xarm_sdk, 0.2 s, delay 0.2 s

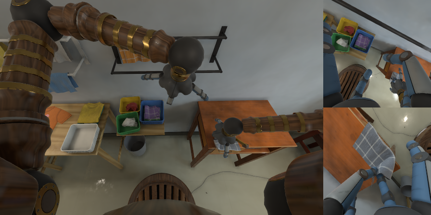R 426 -387 75, 21 -22 -95, -1 97 -23, 0, tips 0 -10 182, 116 0 177, 0 8 183, -117 0 177. L 511 -59 439, 47 0 -88, 83 -33 45, 54, tips 0 37 179, 146 0 158, 0 -37 179, -146 0 158. Base. Head 0 55. Camera 109 -2 860, 58 0 -82, 0 -100 0
right.set_servo_cartesian([426.3, -386.9, 74.7, -166.5, 11.5, -176.6])
right.set_gripper_position(0)
right.move_thumb(0.0, -10.2, 182.0)
right.move_index(115.7, 0.0, 177.1)
right.move_middle(0.0, 8.4, 183.0)
right.move_ring(-116.9, 0.0, 176.5)
left.set_servo_cartesian([510.6, -58.8, 439.3, 153.0, -8.9, 73.1])
left.set_gripper_position(236)
left.move_thumb(0.0, 37.1, 178.9)
left.move_index(145.6, 0.0, 157.8)
left.move_middle(-0.3, -36.8, 178.6)
left.move_ring(-145.7, 0.0, 157.6)
base.move(0.0, 0.0, 0.0)
head.move(-0.1, 54.5)

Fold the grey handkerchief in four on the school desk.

right.set_servo_cartesian([426.8, -423.9, 78.3, -178.0, 11.8, -178.9])
right.move_thumb(0.0, 4.5, 173.8)
right.move_index(116.1, 0.0, 176.7)
right.move_middle(-0.1, -11.3, 172.8)
right.move_ring(-115.8, 0.0, 176.9)
left.set_servo_cartesian([510.2, -59.6, 439.8, 153.0, -8.9, 73.1])
left.set_gripper_position(237)
left.move_thumb(0.0, 37.2, 178.9)
left.move_index(145.2, 0.0, 158.0)
left.move_middle(-0.2, -36.2, 178.9)
left.move_ring(-145.8, 0.0, 157.5)
